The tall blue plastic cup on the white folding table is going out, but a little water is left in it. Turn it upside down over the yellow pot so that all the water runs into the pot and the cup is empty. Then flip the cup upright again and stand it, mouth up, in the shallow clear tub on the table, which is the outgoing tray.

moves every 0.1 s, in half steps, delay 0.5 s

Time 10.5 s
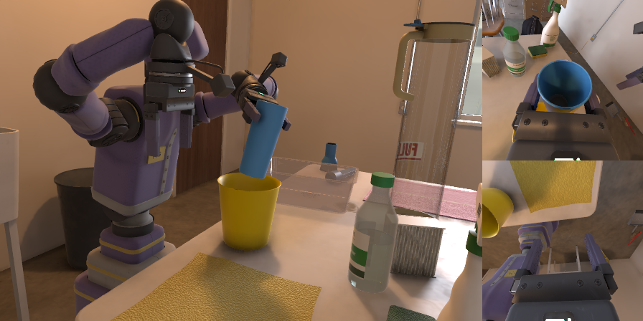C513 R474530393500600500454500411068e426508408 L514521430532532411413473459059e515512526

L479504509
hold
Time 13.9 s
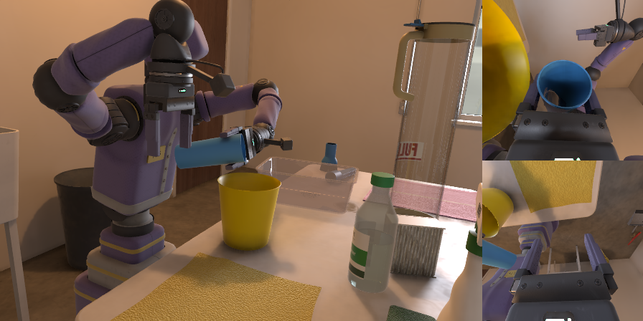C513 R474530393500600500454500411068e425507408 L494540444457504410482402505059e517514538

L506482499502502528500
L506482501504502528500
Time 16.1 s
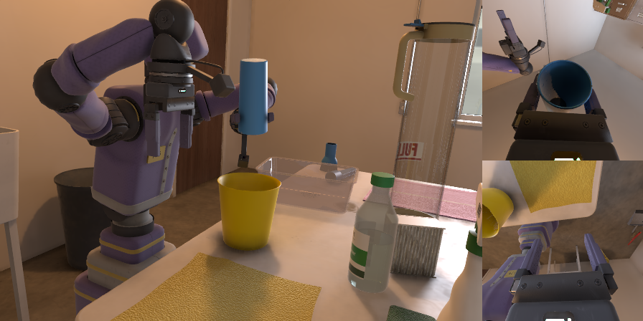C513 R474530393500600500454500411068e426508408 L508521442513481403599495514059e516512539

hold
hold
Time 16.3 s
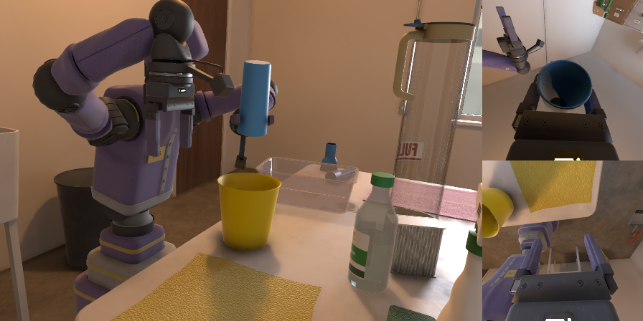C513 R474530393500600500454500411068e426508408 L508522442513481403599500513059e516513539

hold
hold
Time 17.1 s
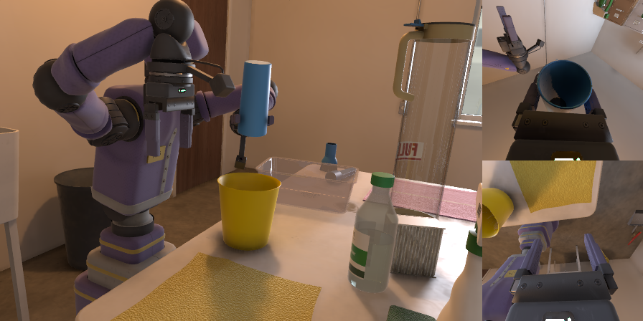C513 R474530393500600500454500411068e426508408 L508522442513481403599500513059e516513540

L499494504517490445500
L499494504521490431500e475442491
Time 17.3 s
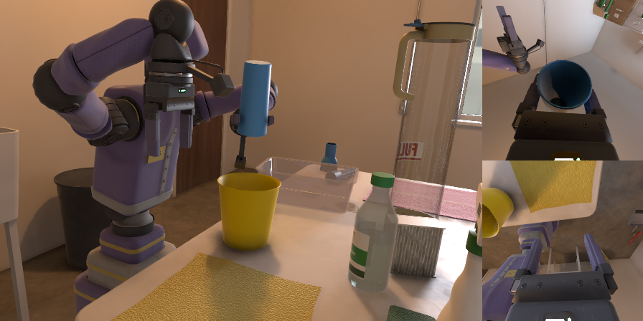C513 R474530393500600500454500411068e426508408 L508522442513481403599500513059e516513540

L498492502524490420500
L500492502525492416500e473452494
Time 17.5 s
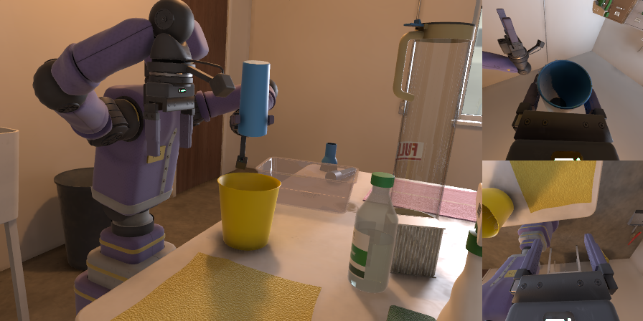C513 R474530393500600500454500411068e426508408 L508522442513482403599495514059e516513539

L501496504525494416500e482474502
L501496506525498418500e489486506
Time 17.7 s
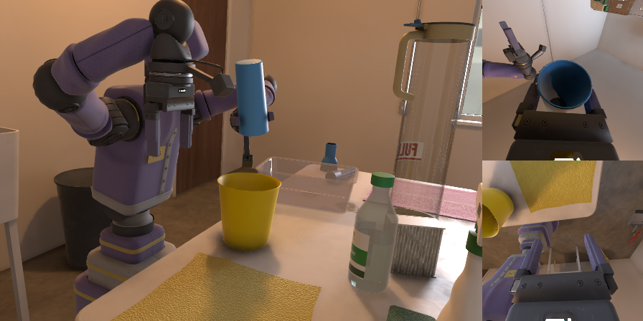C513 R474530393500600500454500411068e426508408 L508521442513485402596477516059e515510539

L503496508525500418500e491488507
L503496510523502416500e491490509
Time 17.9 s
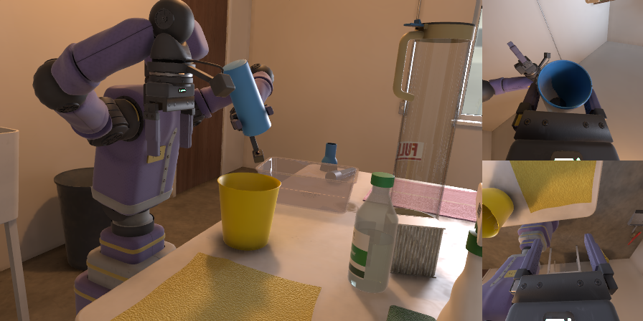C513 R474530393500600500454500411068e425508408 L508521442512490401585450516059e512503539

L506498511523504416500e491490509
L510498515525506416500e489490512
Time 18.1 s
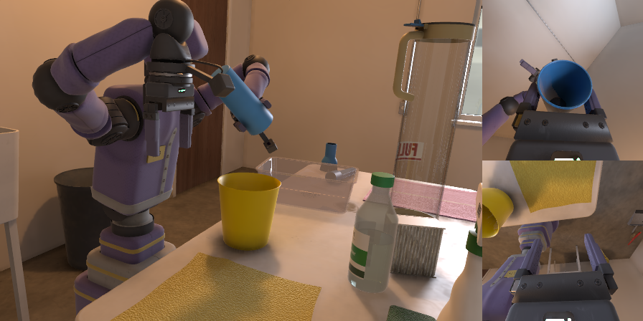C513 R474530393500600500454500411068e425507408 L508520442513495401563423512059e509497538

L513500520525506416500e488488514
L520500528527502418500e482482515
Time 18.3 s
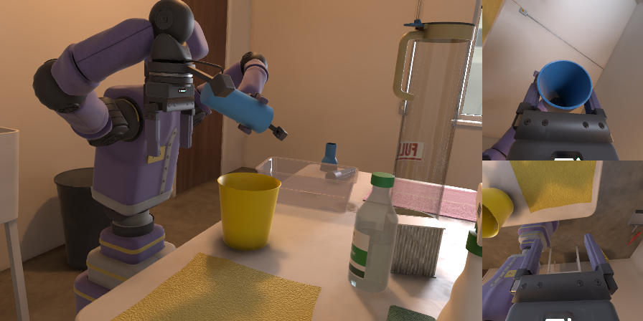C513 R474530393500600500454500411068e426508408 L508520442513501401536407503059e507495539

L529500534530498419500e476476515
L538502545532494421500e468474518
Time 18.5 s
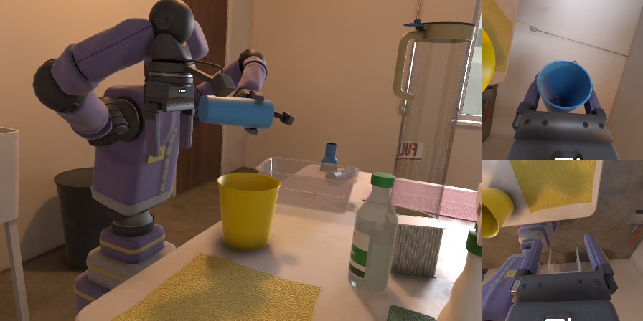C513 R474530393500600500454500411068e426508408 L509520443513506401504400494059e506493541

L548504556535490427500e462474519
L557504565532484439500e473486528
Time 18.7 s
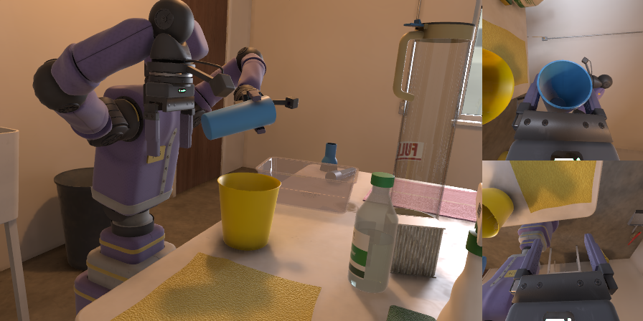C513 R474530393500600500454500411068e426508408 L511520445514512402472405484059e504492542

L562502570530480450500e496510543
L569504580527478460500e514534557
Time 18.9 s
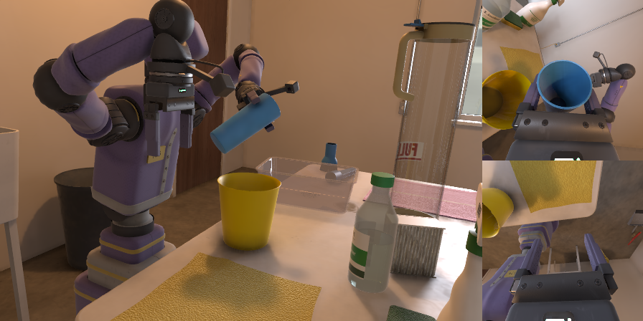C513 R474530393500600500454500411068e426508408 L513520448518518403444421475059e502489545

L574508587524474471500e518550562
L577510591521472477500e518558560
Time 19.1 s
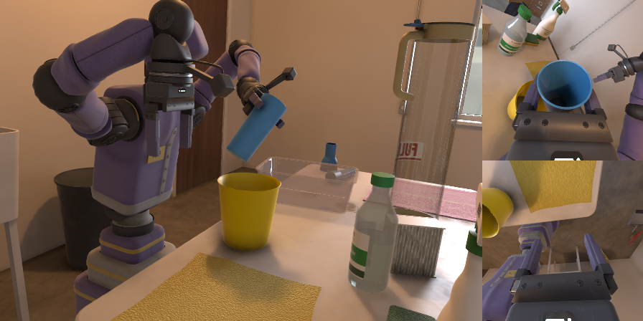C513 R474530393500600500454500411068e426508408 L518521453527523406425445465059e498486547

L577510591518472485500e515562554
L577510593513472492500e513566551
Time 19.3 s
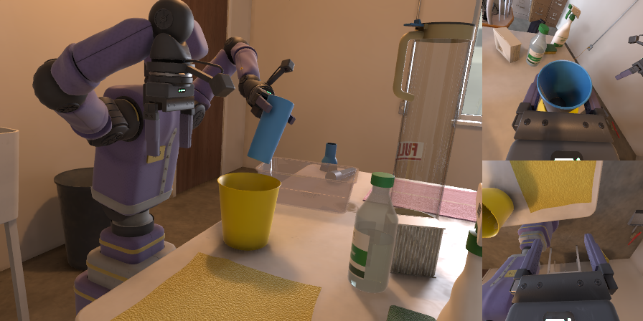C513 R474530393500600500454500411068e426508408 L525521460538527412417467454059e494484551

L577514593507472495500e510570545
L575516591502472498500e509570535
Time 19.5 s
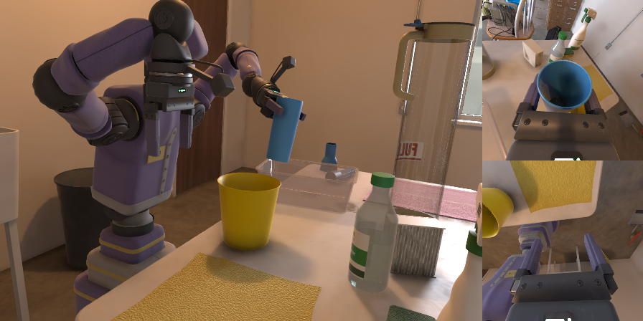C513 R474530393500600500454500411068e426507408 L533521469549529418418483445059e495488558

L572518589500472500500e506564527
L563522578500476500500e503550520
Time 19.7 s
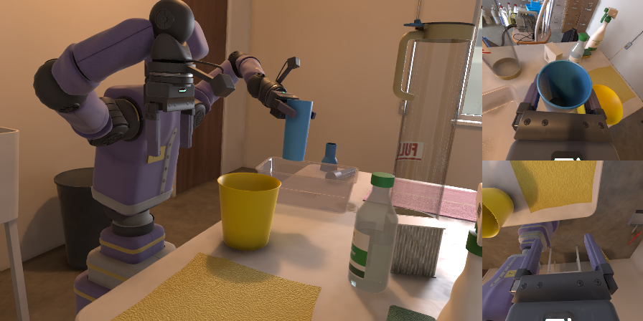C513 R474530393500600500454500411068e426508408 L541523479560531426423494436059e497494565

L551524564500482500500e504542512
L532522544500488502500e505532505
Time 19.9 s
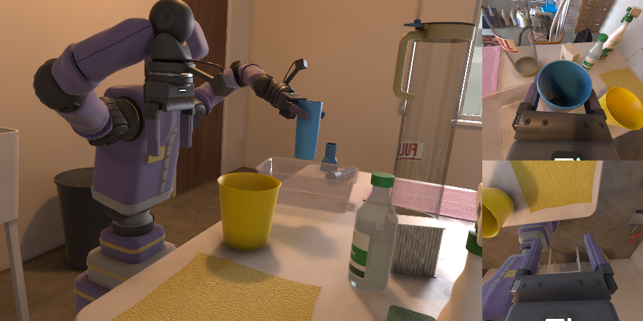C513 R474530393500600500454500411068e426508408 L550524488567532433430499429059e497501571

L515520524e504514499
L505512509500496500500e504502497
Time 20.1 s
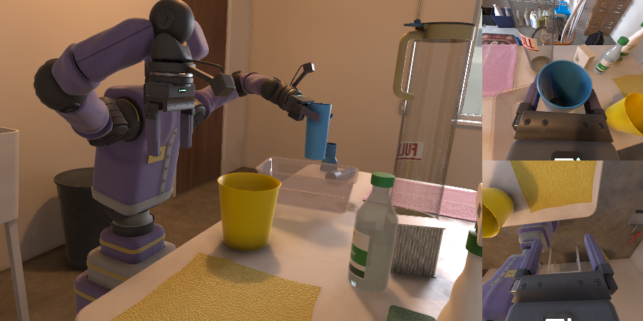C513 R474530393500600500454500411068e426508408 L558526498574532440437499422059e498509576

hold
hold
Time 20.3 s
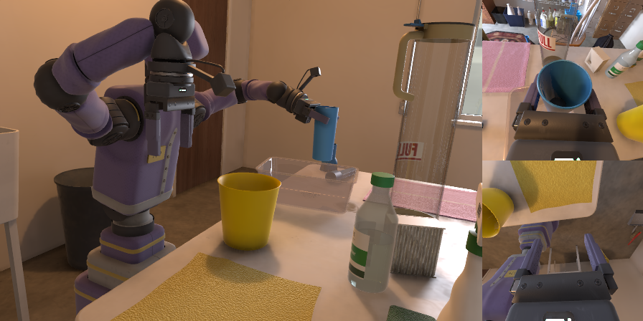C513 R474530393500600500454500411068e426508408 L565529506578532446443499418059e498516579

L496498503500500498500
hold
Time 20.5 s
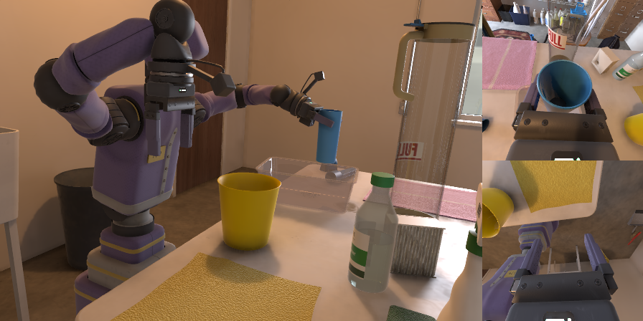C513 R474530393500600500454500411068e426508408 L568531509579533449446499416059e498520580

L498502500
L498512500
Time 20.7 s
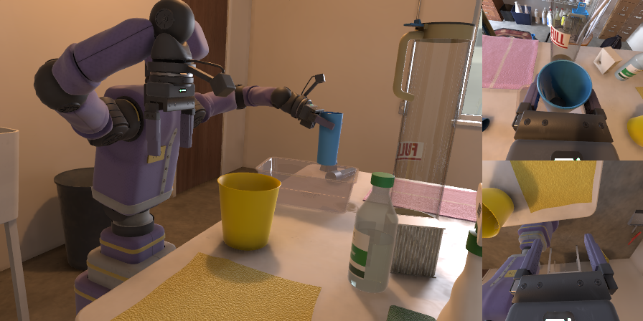C513 R474530393500600500454500411068e426508408 L568532510580533450447499415059e498521580

L496526501
L496546501502502500500
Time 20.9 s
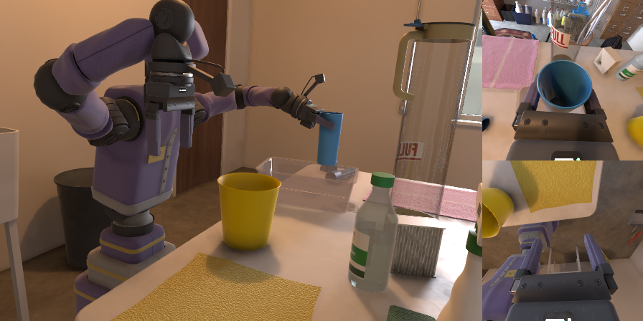C513 R474530393500600500454500411068e426508408 L568532510580533450447499415059e498521580

L498564502e508524499
Re508498501 L498572502500500500500e510530497
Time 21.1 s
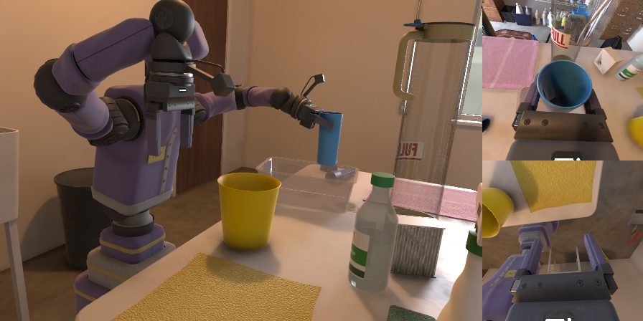C513 R474530393500600500454500411068e426508408 L568532510580532450447499415059e498521580

L498572502
L496562503
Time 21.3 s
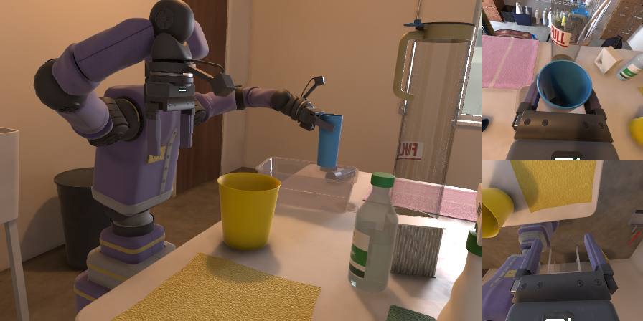C513 R474530393500600500454500411068e426508408 L568535510580532450447499415059e498521580

L496550501
L498536500
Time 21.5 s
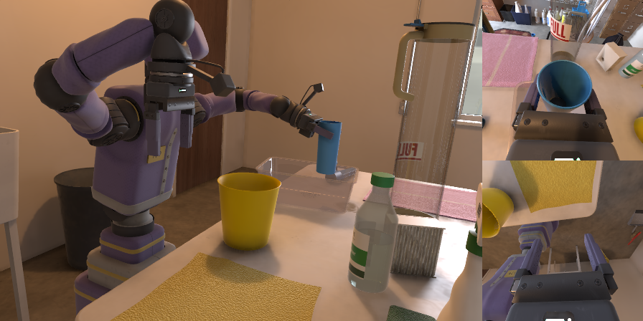C513 R474530393500600500454500411068e426508408 L568541510580532450447500415059e498523581

L498524500
L496516501
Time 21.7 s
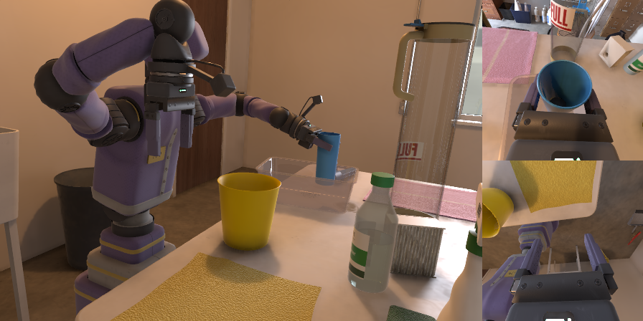C513 R474530393500600500454500411068e426508408 L568549510580532450447500415059e499527581

L498512502
L498508502
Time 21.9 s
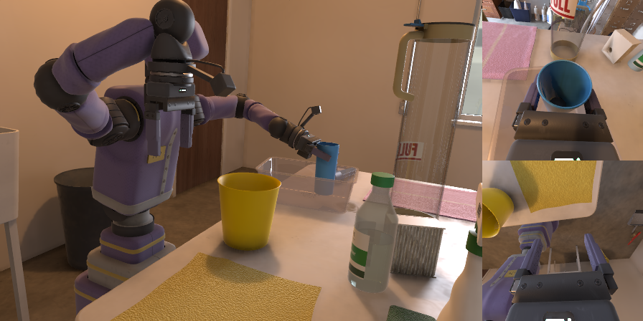C513 R474530393500600500454500411068e426508408 L568556510580532450447500415059e499528580

hold
L498500500
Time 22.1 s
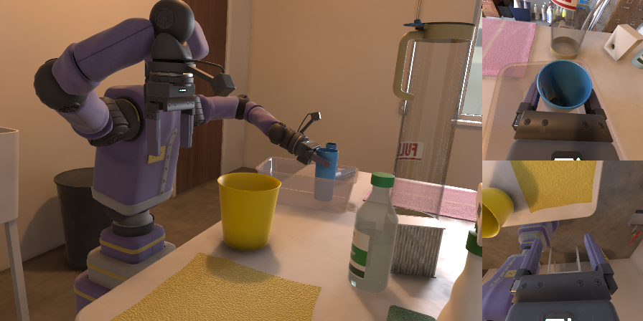C513 R474530393500600500454500411068e426508408 L568559510580532450447500415059e500529580

hold
hold
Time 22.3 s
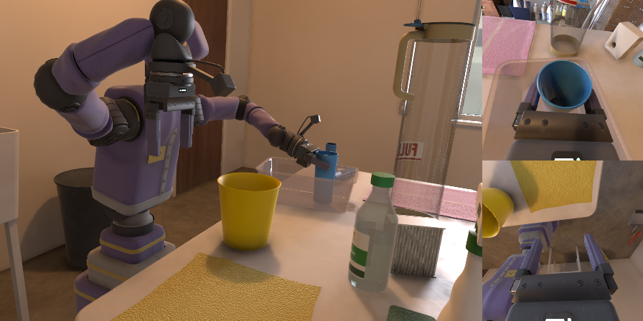C513 R474530393500600500454500411068e426508408 L568561510580532450447500415059e500530579

L498498500500500500510
hold
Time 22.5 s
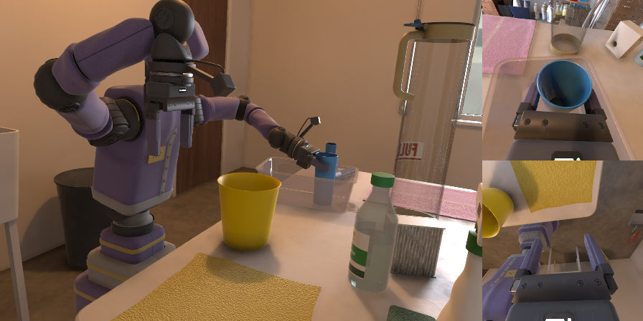C513 R474530393500600500454500411068e426508408 L568562510580532450447500415059e500530579

hold
hold
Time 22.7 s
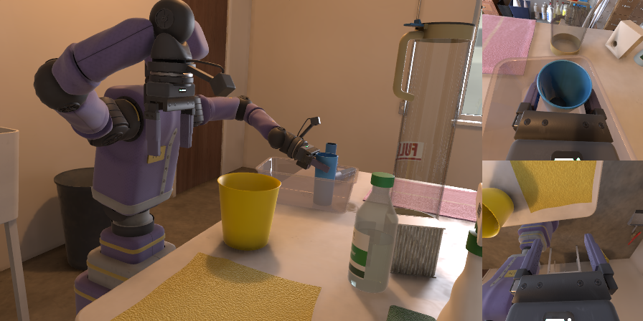C513 R474530393500600500454500411068e426508408 L568562510580532450447500415059e500530579

L496498503
L491494505
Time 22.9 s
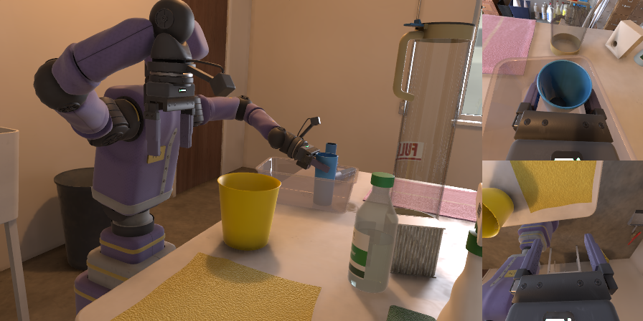C513 R474530393500600500454500411068e426508408 L568562510580532450447500415059e500530579

L485490510
L474486516
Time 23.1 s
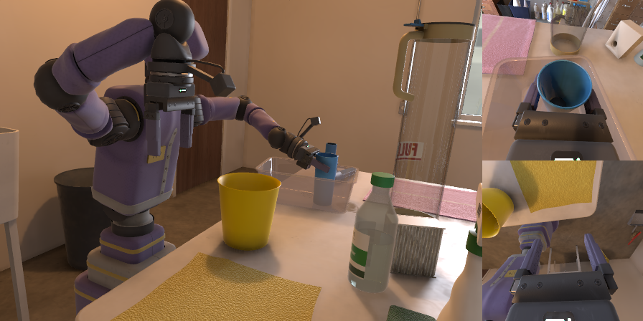C513 R474530393500600500454500411068e426508408 L568562510580533450447500415066e500530579

L466480521
L463474525
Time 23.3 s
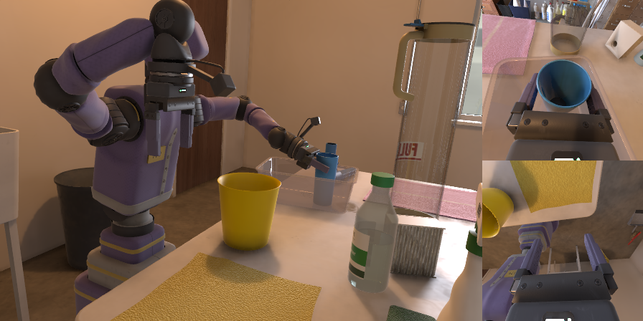C513 R474530393500600500454500411068e426508408 L568562510580532450447500415068e500530579

L461468525
L461462523
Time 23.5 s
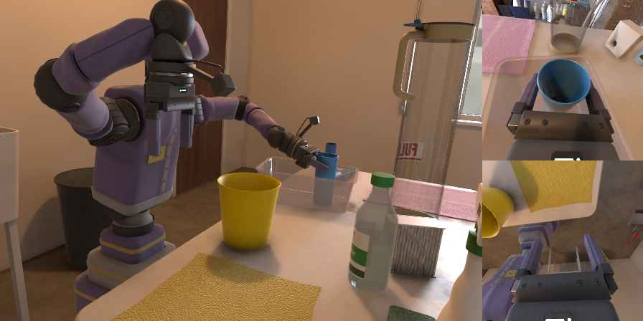C513 R474530393500600500454500411068e426508408 L567562511580532450447500415068e500530580

L463454523
L466444521
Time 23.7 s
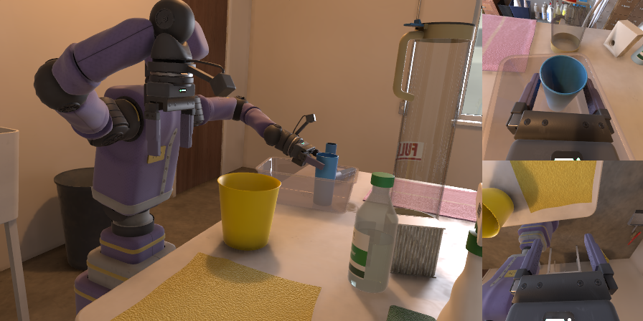C513 R474530393500600500454500411068e426508408 L564560513580533450447500415068e497531582

L472438518
L478438513
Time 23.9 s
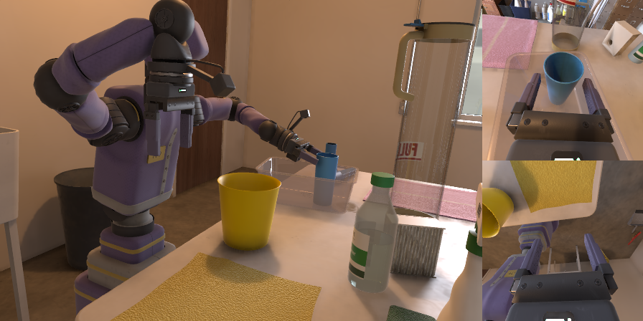C513 R474530393500600500454500411068e426508408 L560557515580533450447500415068e493532585

L483446510
L489460508500500498500
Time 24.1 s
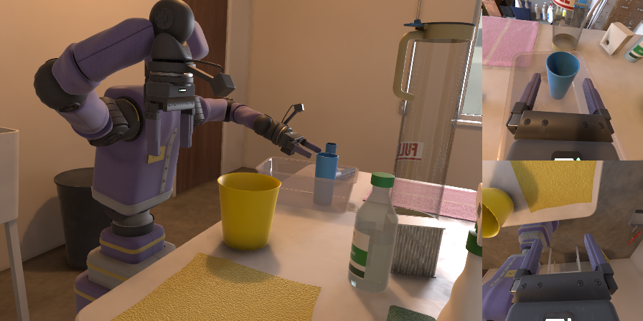C513 R474530393500600500454500411068e426508408 L556553518580533450447500415068e488533588

L493476505
L496488503
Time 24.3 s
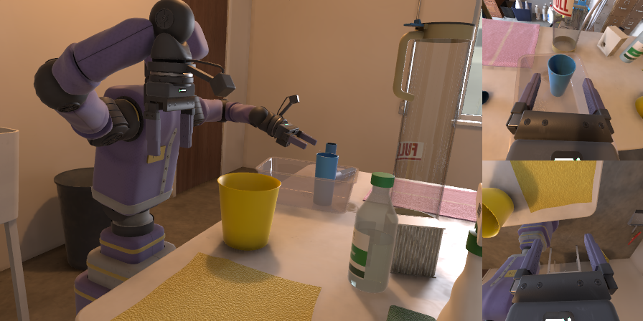C513 R474530393500600500454500411068e426508408 L552547520580533450447500415068e483534590

hold
L498498500
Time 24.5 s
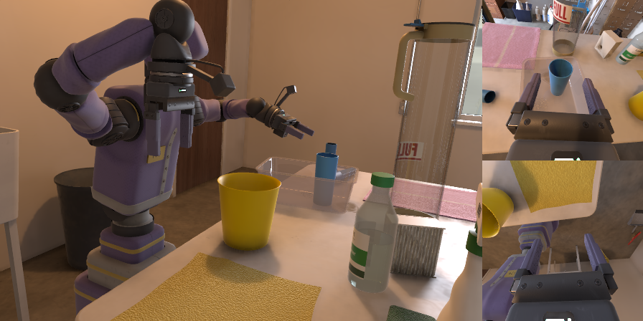C513 R474530393500600500454500411068e426508408 L550540521580533450447500415068e481535591

hold
hold
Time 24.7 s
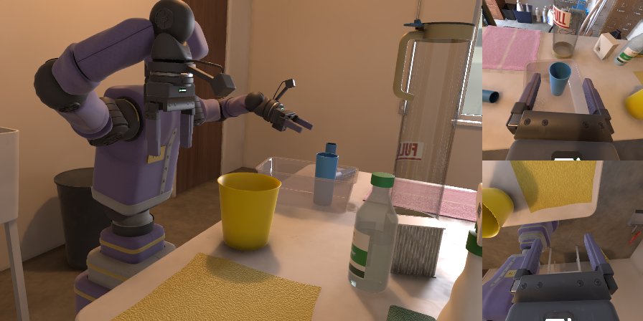C513 R474530393500600500454500411068e426508408 L549537522580532450447501415068e481534591

hold
L498498500
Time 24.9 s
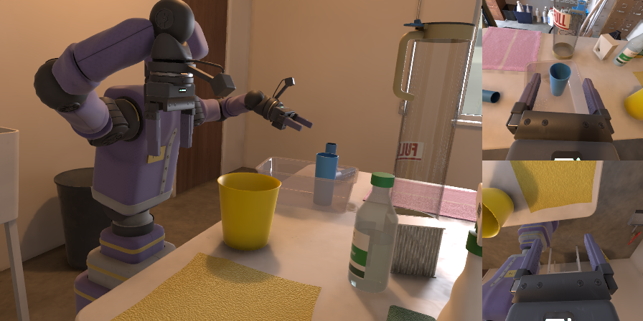C513 R474530393500600500454500411068e426508408 L549536522580532450447500415068e481534591

hold
L498498500
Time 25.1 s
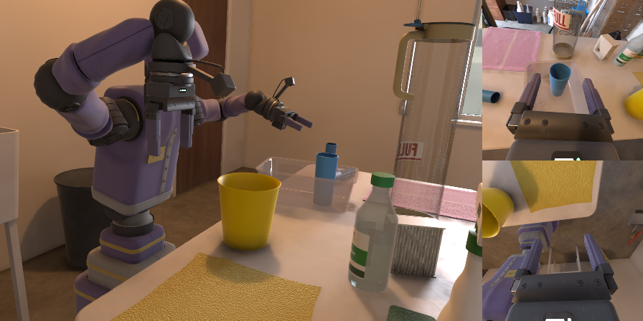C513 R474530393500600500454500411068e426508408 L549536522580532450447500415068e481534591

hold
hold
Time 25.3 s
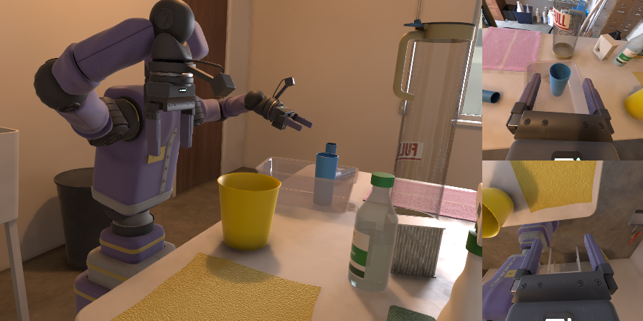C513 R474530393500600500454500411068e426508408 L549536522580532450447500415068e481534591

hold
hold
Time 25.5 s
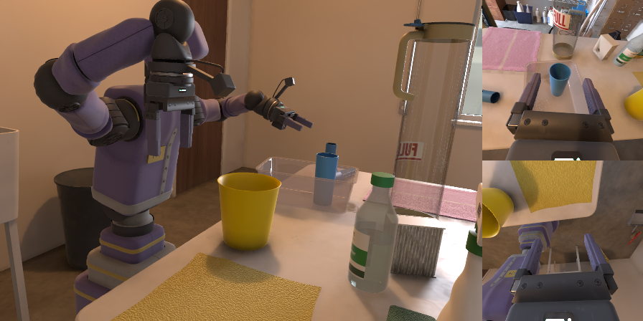C513 R474530393500600500454500411068e426508408 L549536522580532450447500415068e481534591

hold
hold
